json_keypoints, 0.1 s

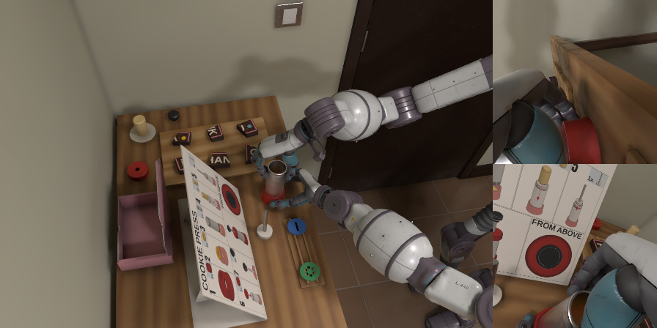R 805 -185 995, 0 5 -100, 93 -36 -1, 46, tips 22 19 153, 30 82 154, 5 87 155. L 796 -185 889, 84 -22 -50, 26 97 1, 63, tips 19 -16 153, 30 -99 155, 6 -100 155. Base. Camera 1018 531 2022, -11 -59 -80, -98 18 0
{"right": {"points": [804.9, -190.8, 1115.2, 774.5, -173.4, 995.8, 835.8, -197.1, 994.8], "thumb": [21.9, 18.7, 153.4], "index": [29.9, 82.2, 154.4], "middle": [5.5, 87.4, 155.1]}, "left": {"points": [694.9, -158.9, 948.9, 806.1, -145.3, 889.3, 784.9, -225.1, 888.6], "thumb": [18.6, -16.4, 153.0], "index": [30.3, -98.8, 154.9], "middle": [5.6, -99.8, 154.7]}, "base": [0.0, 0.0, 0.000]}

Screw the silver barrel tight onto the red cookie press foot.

{"right": {"points": [804.5, -190.5, 1113.2, 784.5, -171.5, 993.7, 824.8, -202.7, 992.8], "thumb": [22.4, 40.7, 149.9], "index": [29.5, 69.4, 151.0], "middle": [5.9, 77.7, 152.3]}, "left": {"points": [697.1, -157.6, 947.4, 806.3, -151.0, 887.4, 789.0, -216.6, 887.2], "thumb": [25.6, -42.4, 150.0], "index": [29.7, -82.5, 152.8], "middle": [5.8, -87.4, 152.4]}, "base": [0.1, -0.1, 0.000]}
